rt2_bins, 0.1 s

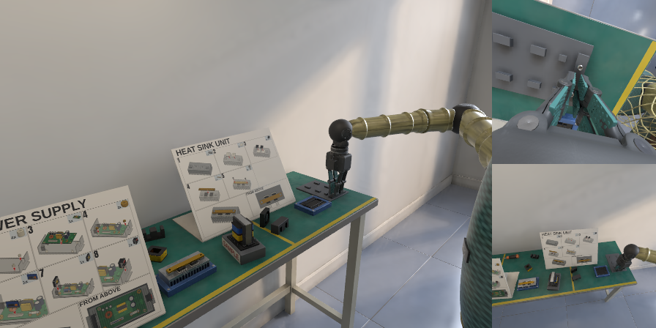R 551 -485 35, 1 0 -100, -91 42 -1, 8. Base. Camera 359 738 566, 40 -85 -33, -91 -42 -2

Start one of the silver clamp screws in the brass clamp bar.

0 128 128 130 128 128 128 254 128 128 128
